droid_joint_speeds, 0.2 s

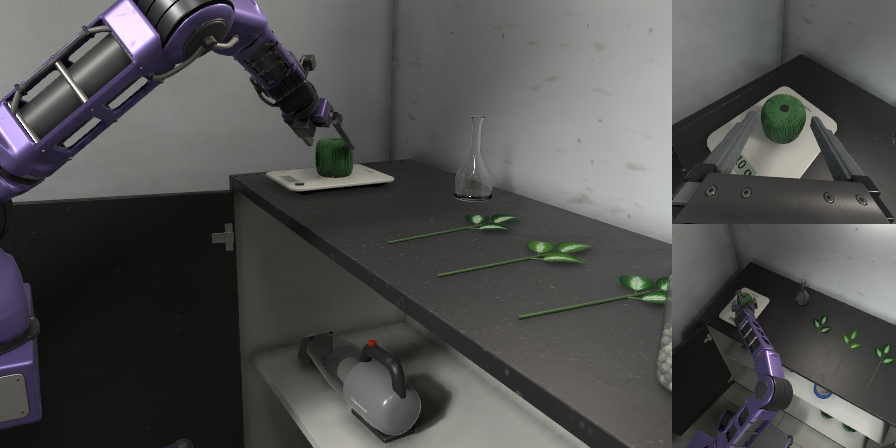R joints 27 49 72 98 94 -21 44, 643 302 507, 62 54 -57, 66 -75 0, 80. Torso joints 10. Camera 117 -851 712, 41 87 -28, 91 -42 0

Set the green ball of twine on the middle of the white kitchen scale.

[0.54, -0.24, 0.50, 0.30, 0.50, -0.12, -0.37, 0.00, -0.001]
